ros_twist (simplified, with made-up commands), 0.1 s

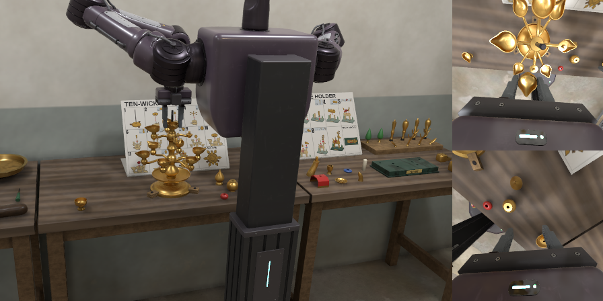R 369 -154 920, 0 1 -100, 79 -61 0, 62. L 338 148 1056, 1 1 -100, -2 -100 -1, 39. Base. Camera -1130 516 1536, 87 -34 -35, -34 -94 6

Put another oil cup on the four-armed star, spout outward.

right_twist: {linear: {x: 0.000, y: -0.004, z: -0.001}, angular: {x: 0.00, y: 0.00, z: 0.00}}
right_gripper: {position: 0.062}
left_twist: {linear: {x: -0.017, y: -0.065, z: -0.046}, angular: {x: -0.02, y: -0.01, z: 0.02}}
left_gripper: {position: 0.030}
cmd_vel: {linear: {x: 0.000, y: 0.000}, angular: {z: 0.00}}
